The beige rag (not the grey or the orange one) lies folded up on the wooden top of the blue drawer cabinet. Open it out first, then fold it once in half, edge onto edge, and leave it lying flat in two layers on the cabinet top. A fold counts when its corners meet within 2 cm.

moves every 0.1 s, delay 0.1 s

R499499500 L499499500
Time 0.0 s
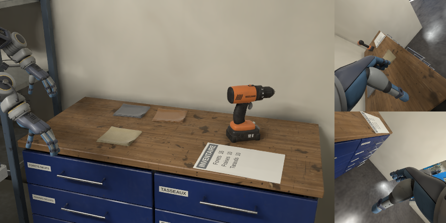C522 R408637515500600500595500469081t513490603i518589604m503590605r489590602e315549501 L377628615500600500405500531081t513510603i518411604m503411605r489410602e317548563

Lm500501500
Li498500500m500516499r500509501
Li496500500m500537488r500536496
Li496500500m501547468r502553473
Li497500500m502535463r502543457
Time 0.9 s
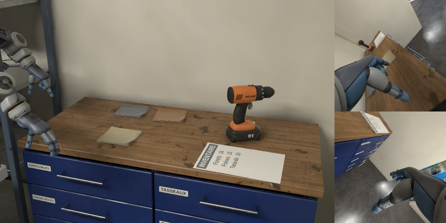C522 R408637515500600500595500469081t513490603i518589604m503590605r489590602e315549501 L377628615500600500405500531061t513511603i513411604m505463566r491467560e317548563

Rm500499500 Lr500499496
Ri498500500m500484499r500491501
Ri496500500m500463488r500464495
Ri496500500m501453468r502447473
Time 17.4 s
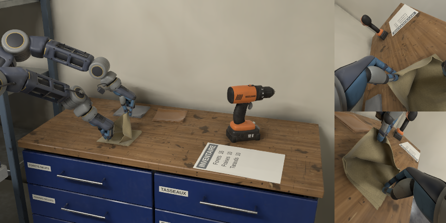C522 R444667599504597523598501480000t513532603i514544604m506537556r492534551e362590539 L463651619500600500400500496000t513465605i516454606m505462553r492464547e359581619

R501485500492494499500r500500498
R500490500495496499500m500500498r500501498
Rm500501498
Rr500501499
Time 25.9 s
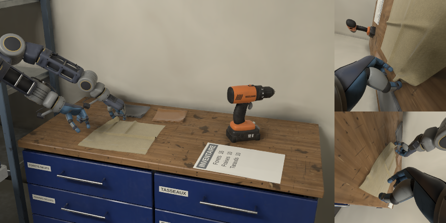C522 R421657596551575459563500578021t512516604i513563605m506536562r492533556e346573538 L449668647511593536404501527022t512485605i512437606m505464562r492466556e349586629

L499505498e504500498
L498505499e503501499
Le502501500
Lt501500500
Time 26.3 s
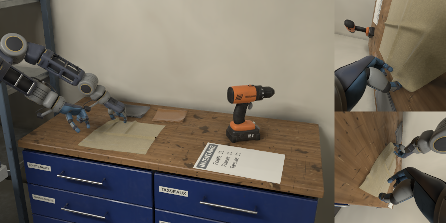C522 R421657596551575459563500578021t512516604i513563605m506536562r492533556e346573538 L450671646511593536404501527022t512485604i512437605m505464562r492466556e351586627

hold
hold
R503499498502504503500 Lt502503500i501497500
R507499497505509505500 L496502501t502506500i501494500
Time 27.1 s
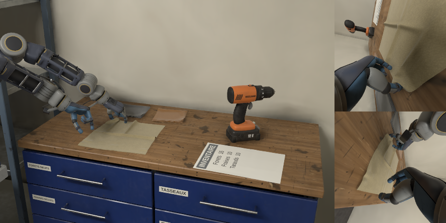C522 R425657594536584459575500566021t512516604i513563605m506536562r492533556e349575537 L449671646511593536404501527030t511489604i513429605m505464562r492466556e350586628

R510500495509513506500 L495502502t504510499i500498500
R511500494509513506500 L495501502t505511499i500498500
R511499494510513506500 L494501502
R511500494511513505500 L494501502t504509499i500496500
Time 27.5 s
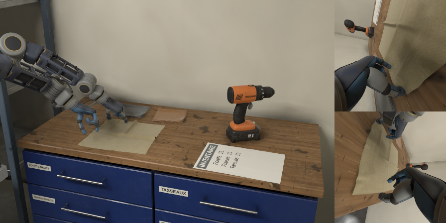C522 R429658592520592466587500550021t512516604i513563605m506536562r492533556e354578535 L448671647511593536404501527043t512500604i513424605m505464562r492466556e349586628

R511500494511514504500 L495501502
R511499493511514504500 L496501502t503506499i500494500
R511500493511514504500 L496501501t502503500
R511500493511513504500 L495501501t501504500i500494500
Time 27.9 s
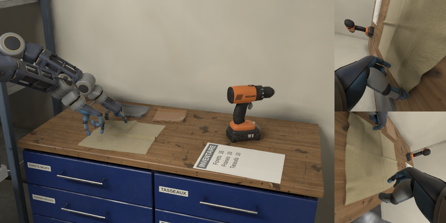C522 R434658590507597479595500531021t512516604i513563605m506536562r492533556e358580533 L447671648511593536404501527053t514507603i512419605m505464562r492466556e348586628

R510500494511513503500 L495501502i500495499
R510500494511514502500 L495501502t502504500i501494499
R510501493511513501500 L495500502
R509500493511513500500 L496498502t501501500
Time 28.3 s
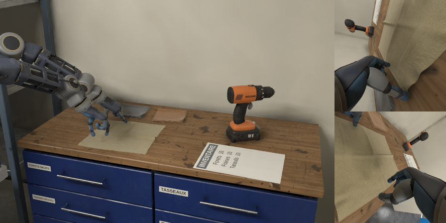C522 R439659588500600494599500511021t512516604i513563605m506536562r492533556e360582531 L446671648511593536404501527058t513509604i512415605m505464562r492466556e347586629

R508500494511512500500 L497495501t501500500i500498499
R508500495510511500500 L500490499t500495501i500503500
R508500494509511500500 L504486497t499497501i500504501
R507500494509511499500 L507485497t499490503i500509502m500500498r500500498
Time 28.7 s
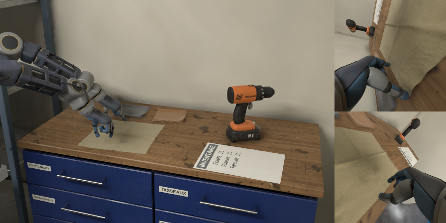C522 R443660586500600510600500493021t512516604i513563605m506536562r492533556e361582530 L446669648511593536404501527055t514507604i513417606m505464562r492466556e346585629

R506500495508510499500 L510485496t499494500i500501499m500499500r500501500
R505500496507508499500 L510486496t499496500i499498499r500500501
R502500498504504499500 L506491497i499495498m500500501r500500501
Li500496498
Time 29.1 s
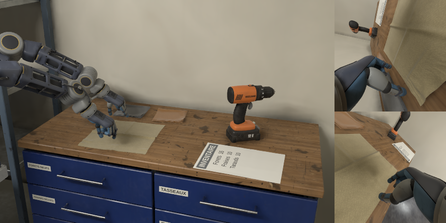C522 R446660585503598521598501480021t512516604i513563605m506536562r492533556e362582530 L450663647511593536404501527045t513501605i513423607m505463562r492466556e347585629

Li500496498
Lt500501500i500495499
Lt500496500i500497499m500500499r500500499
Lt500499500i500495499m499500500r500500499
L499498499i500499499m499500500r499500500
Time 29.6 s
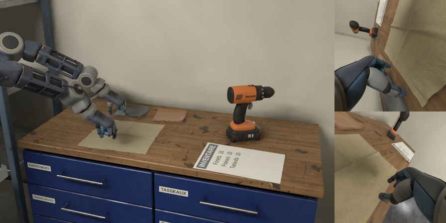C522 R446660585504598521598500480021t512516604i513563605m506536562r492533556e361582530 L450663647511593536404501527047t513501605i513420607m505463562r492466555e347585629

Lt500499500i500499500m500500501r500500501
R499500499501501500500 L501499499t500497499i500501499m501500500
R500502498 L505501498i500502499
R501504498501501499500 L509502497499500500500t500497500i500509499
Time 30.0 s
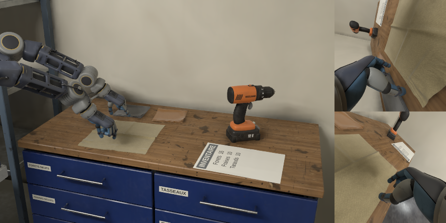C522 R446660585504598521598500480021t512516604i513563605m506536562r492533556e362582530 L450663647511593536404501527045t513498605i513419606m505463563r492466556e348585628

R501505498501502499500 L511503496i500501500
R501506499 L512503496499500500500t500492501i500504501m500500499r500500499e511510503
R501506499502501500500 L512503496499499500500t500496500i500505500m499500500
R501505499502502499500 L512503496498499500500i500510500
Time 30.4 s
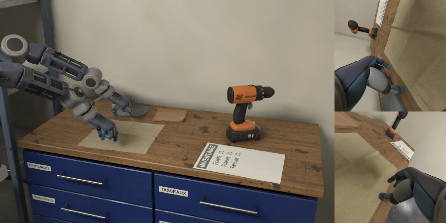C522 R447663584505597522597500478021t512516604i513563605m506536562r492533556e362583531 L455665646510593535404501527038t513494605i513424606m506463562r492466556e352588629

R501505498502502499500 L512503496t500499499
R501505499 L512503496499500500500t500498500
R502505498501501500500 L511503496499500500500t500496500i500505500r500500501
R501505498501502500500 L510502497499500500500t500495500
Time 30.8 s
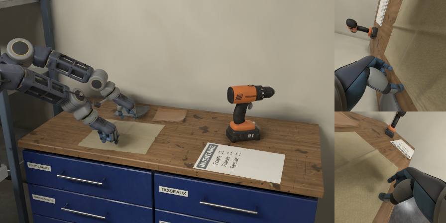C522 R449666584506597525597500476021t512516604i513563605m506536562r492533556e363584531 L461667644510594533403501526030t513491604i513433606m505463562r492466555e357592629

R501504499 L509501497499500500500
R500505499501501499500 L506503498t500499500i500503499
R499507499 L502506498t500495500i500507499m501500499r500500499
R498507500 L499507500500500500500t500498500i500499500m501500500
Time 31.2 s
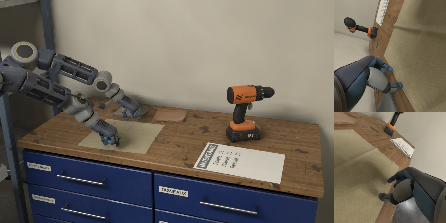C522 R450668584507596526596500474021t512516604i513563605m506536562r492533556e363586532 L465668643509595531403501526024t513486604i513437606m505463562r492466556e361595629

R499506500 L499506500i500498500
R499504500 L499504500m500500501
Lr500500501
hold
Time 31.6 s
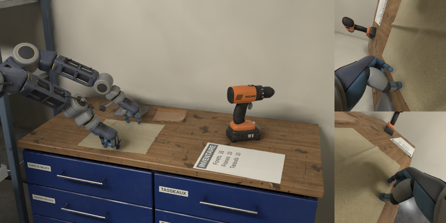C522 R450670584507596526596500474022t512516604i513563605m506536562r492533556e363586533 L466671643509595531403501526022t512485604i513437605m506463562r492466555e362596629

L498502500
hold
Rt500503500i500498500 Lt501497500i500502500
Rt500507499i500493499m500500499r500501499 Lt501493499i500506499m500500498r500500498
Rt501512498i501489498m500500497r500500497 Lt501489498i501510498m500500497
Rt501512498i501489498 Lt501488498i501510498r500500497
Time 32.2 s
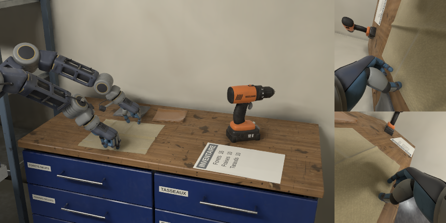C522 R450670584507596527596500474019t513517604i513561605m506536562r492534555e364587533 L466671643509594531403501526021t512484604i513439605m505464562r492466555e362596629

R498502499t500510498i501492498m500500497r500500498 Lt502490499i501508499m500500497
Rt500507499i501495499m500500497r500500498 Lt502493499m500500497r500500498
Ri500496500r500500498 Lt502494499i501505499r500500498
Rt499504500i500497500m500500497r500500498 Lt501494499i500505499m500500497r500500498
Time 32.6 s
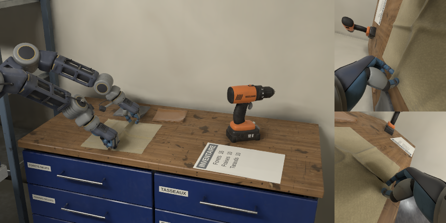C522 R450671584507596526596500473001t514529602i514550603m506536558r492534552e364587533 L466671643509594531403501526005t512473603i514449603m506463558r492466552e362596629

Rt499504500i500497500r500500498 Lr500500498
Ri500497499m500500498r500500498 Lt501496500i500504500m500500497r500500498
Rt499504499i500496499m500501498r500500498 Lt501496500r500500498
Ri500496499r500501498 Li501503499m500499498r500499498
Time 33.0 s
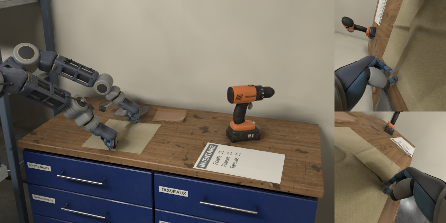C522 R450671584507596526596500474000t514533602i514547603m506536555r492534550e363587534 L466671643509595531403501526000t513468602i514453603m506464555r492466550e362596629

R499500499t500504499 L498500500t501496499i501504499
R499499499i501496499m500501499 L498499500t501495499i501505499r500499499
Rt500505499i501495499r500501499 Lr500499499
hold
Rr500501499 Lt501494498i501506498r500499499
Rt500506498i501494498
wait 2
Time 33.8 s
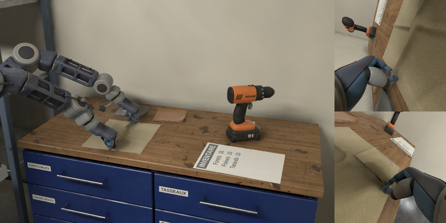C522 R450671584507596526596500474000t514533603i514546604m506538553r492536547e363587533 L466671643509595531403501526000t513467603i515454604m506463553r492464547e362596629

R498491499 L499491499
R498482499 L498482499
R498475498 L498474499t500496499i500504499
R499471497e498490487 L499471499t500499500i499501500
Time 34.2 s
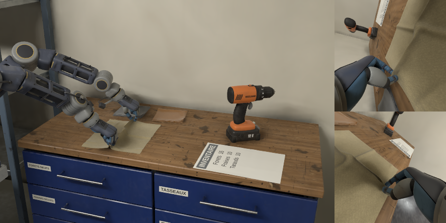C522 R449666584507596526596500474000t514533603i514546604m506538553r492536547e363585532 L465666643509595531403501526000t513467603i515454604m506463553r492464547e361595629

R501464496 L502465498500500499500t500499500i499500500m500500501r500500501
R504457495500500499500 L504458496i500501500m500500502r500501502e496492496
R507452493499499498500 L508451494500500497500m500500503e499491495
R512451491499499497500 L512451493499500496500r500501502
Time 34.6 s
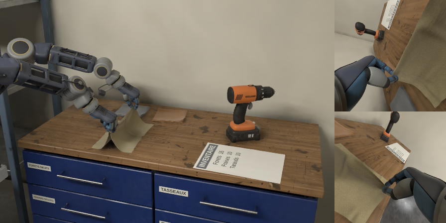C522 R451650582508596526596499474000t514533603i514546604m506538553r492536547e361580527 L467651642510594531403502526000t513467603i514454604m506463554r492465548e359591627

R515459490499500497500 L515459492499500496500
R519471491499500497500 L519471491500500496500
R526487490499500496500 L526485490500500495500
R534498489499500496500 L533497489500500494500
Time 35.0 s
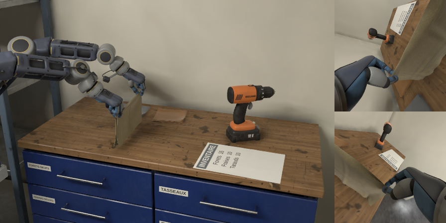C522 R459635578512596524596494474000t514533603i514546604m506538553r492536547e362579523 L475636639516594530404508526000t513468603i514454604m506463556r492465550e362589624

R538503489499499496500 L538503489500500494500
R536503490499499496500 L536504490499500495500
R522502493 L521502493
L506500498
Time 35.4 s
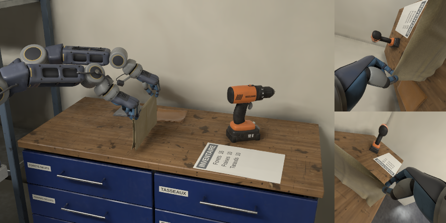C522 R475637574517596523596489475000t514533603i514546604m506538553r492536547e371590524 L491637634523593529405515526000t513468603i514454604m506463556r492465550e374596619

L499498500501500499500
R498498500
hold
hold
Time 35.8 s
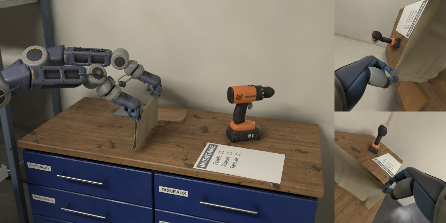C522 R475637574517596523596489475000t514533603i514546604m506538553r492536547e372592525 L492637634523593530405516526000t513468603i514454604m506463556r492465550e376597618

L498498499
hold
hold
R499499499
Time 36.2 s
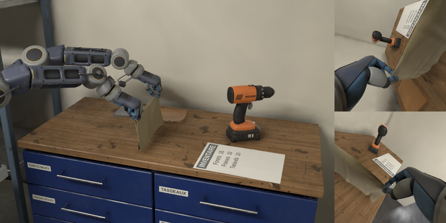C522 R475637574517596523596489475000t514533603i514546604m506538553r492536547e372592525 L492637634523593530405516526000t513468603i514454604m506463556r492465550e376596618

hold
hold
R498498499
hold
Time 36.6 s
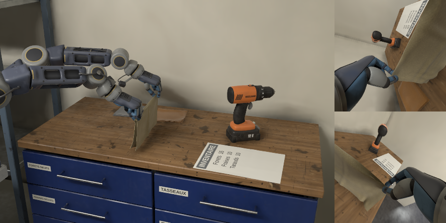C522 R475637574517596523596489475000t514533603i514546604m506538553r492536547e372592525 L491637634523593530405516526000t513468603i514454604m506463556r492465550e376596618

hold
hold
hold
hold
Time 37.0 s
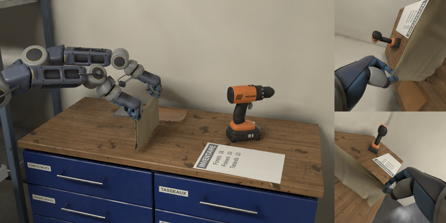C522 R475637574517596523596489475000t514533603i514546604m506538553r492536547e372592525 L491637634523593530405516526000t513468603i514454604m506463556r492465550e376596618

hold
hold
hold
hold
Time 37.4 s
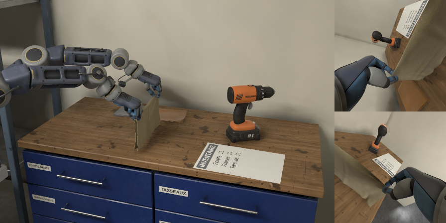C522 R475637574517596523596489475000t514533603i514546604m506538553r492536547e372592525 L491637634523593530405516526000t513468603i514454604m506463556r492465550e376596618

hold
hold
hold
hold
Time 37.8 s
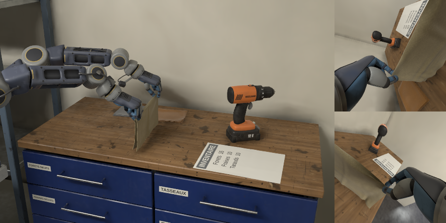C522 R475637574517596523596489475000t514533603i514546604m506538553r492536547e372592525 L491637634523593530405516526000t513468603i514454604m506463556r492465550e376596618

hold
hold
hold
hold
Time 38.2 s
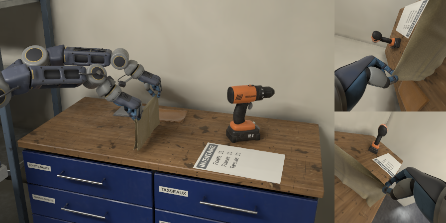C522 R475637574517596523596489475000t514533603i514546604m506538553r492536547e372592525 L491637634523593530405516526000t513468603i514454604m506463556r492465550e376596618

hold
hold
hold
hold
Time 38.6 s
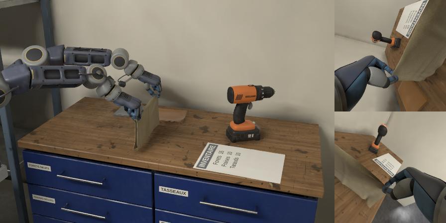C522 R475637574517596523596489475000t514533603i514546604m506538553r492536547e372592525 L491637634523593530405516526000t513468603i514454604m506463556r492465550e376596618

hold
R492504501500500499500 L492504502500500499500
R483509504500500498500 L483509504500500498500e482496512
R471511508499500497500 L472510508499500496500
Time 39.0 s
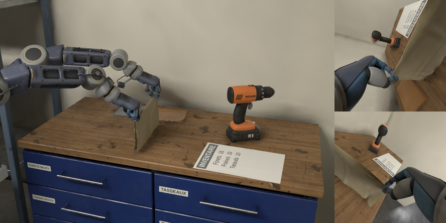C522 R473638574518596523596488475000t514533603i514546604m506538553r492536547e371591525 L490639635524592530405517526000t513468603i514454604m506463556r492465550e374596619

R463511509499500496500 L464510509499500495500
R458512510499499496500 L458512510499500495500
R457515509499499497500e471476513 L457515510499500495500
R458520510498500497500e473483516 L458520510499500495500
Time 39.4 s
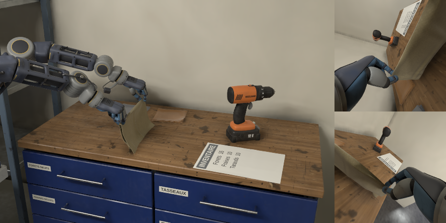C522 R458644578523595522596482476000t514533603i514546604m506538553r492536547e360579528 L475644639531591528406524526000t513468603i514454604m506463556r492465550e359590626

R460524509498500496500e474489521 L460524510499500495500
R463528509499500496500e476496525 L464528509499500495500
R467529508499500496500e479500525 L467530508499500495500
R471529507499500496500e485504523 L470529507500499495500
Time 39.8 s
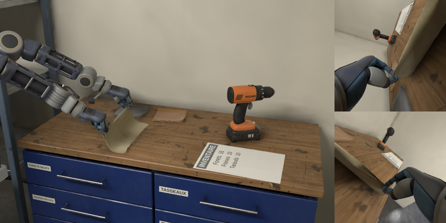C522 R442655582528594520594476477000t514533603i514546604m506538553r492536547e348574537 L459655643538589527408531525000t513468603i514454604m506463556r492465550e347584627

R475525506499500497500 L474525506500499495500
R480519504500500497500 L480518504
R484513504500500498500 L484513504499500498500
R490506502 L491505502
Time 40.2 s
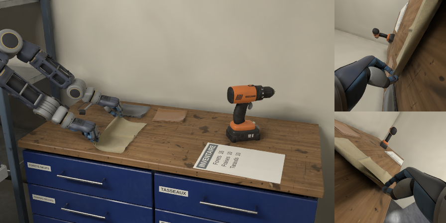C522 R433665585533593519593472478000t514533603i514546604m506538553r492536547e343576544 L449665646542586527410536524000t513468603i514454604m506463556r492465550e346581625

hold
L499498499
hold
R498499500500500499500
R498500500t499503499i500497499m500500502r500500502 L498500500t500501500i500499500m500500502r500500502
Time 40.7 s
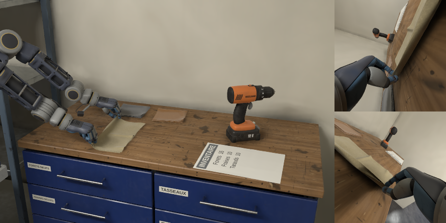C522 R432666585533593519593471478000t514533603i514546604m506538553r492536547e343576546 L448667646543586527410537524000t513468603i514454604m506463556r492465550e345582627

R497501500t499496501i499504501m500499505r500498505 L497501500t500505501i499495501r500501504
R495501500t499492501i499508501m500497507r500497506 L495501501t500508501i499492501m500502504r500501505
R492501501t499489501i499511501m499499507r500498506 L493500501501499499500t500509501i499491501m500501504
R491500502500499500500i499508501r500500504 L491500501m500500504r500500502
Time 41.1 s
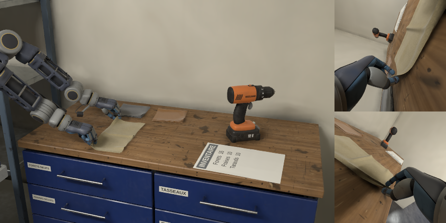C522 R431667586533592518593471478003t513528604i513551605m506536558r492533552e342576546 L447667647543586527410537524005t513473604i513448605m506464559r492466554e345582627

R490499502t500493501i499506501m500501503 L491499501500498500500t500505500i500495500m500500502
R490497501500499500500 L489497502500497500500t500505500i500496500m499500501
R490494501500498500500t500495501i500505500m500500501r500500501 L489494500501497500500t500505500i500496500
R490491500t500496500 L490491498501497500500t500505500i500496500
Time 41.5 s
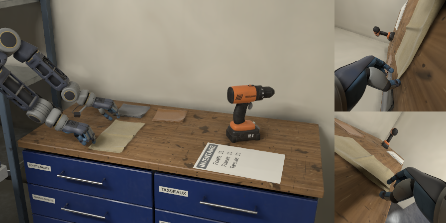C522 R427667586533592519593471479016t513520605i513559606m506537562r492534555e341575546 L443667647542586529410537521015t513480604i513441605m505464562r492466555e345580625

R490487499500498500500 L490487497501496500500t500505500i500495500
R490483494500497501500t500496500i500504500 L490482494501496500500t500504500
R489478489501496502500t500496500i500504500 L490477490500496501500t500505500i500495500
R488472482501495504500t500495500i500504500 L491471486500495503500t500504500
